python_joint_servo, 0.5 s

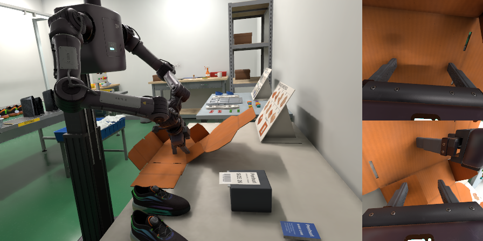R joints 18 35 -45 86 -46 -12 94, 448 -53 868, 20 64 -74, -10 76 64, 65. L joints 43 21 -83 81 -66 -42 138, 375 48 815, 4 0 -100, -2 100 0, 110. Torso joints 884. Base. Camera 675 -1042 1224, -24 94 -23, 97 23 -7
right.servo_j([0.311, 0.617, -0.793, 1.502, -0.809, -0.208, 1.635])
right.gripper.move(0.065)
left.servo_j([0.749, 0.369, -1.449, 1.407, -1.152, -0.729, 2.414])
left.gripper.move(0.110)
torso.move(0.884)
base.move(0.000, 0.000, 0.000)

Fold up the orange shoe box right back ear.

right.servo_j([0.289, 0.665, -0.789, 1.567, -0.786, -0.226, 1.640])
right.gripper.move(0.064)
left.servo_j([0.741, 0.363, -1.468, 1.382, -1.101, -0.734, 2.381])
torso.move(0.882)
